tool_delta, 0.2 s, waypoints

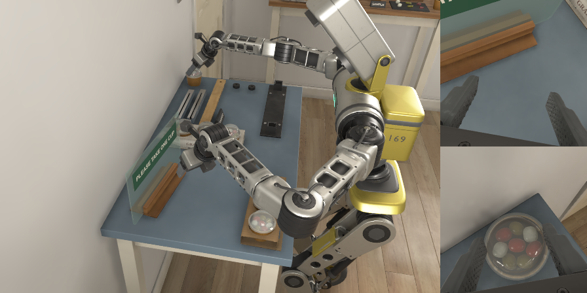R -102 838 1678, -50 81 31, 52 0 85, 65. L -65 774 920, -30 85 44, 83 0 56, 78. Base. Camera 909, 1 60 80, 100 -2 0

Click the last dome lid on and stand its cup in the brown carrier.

R494500508500500500498 L500500500
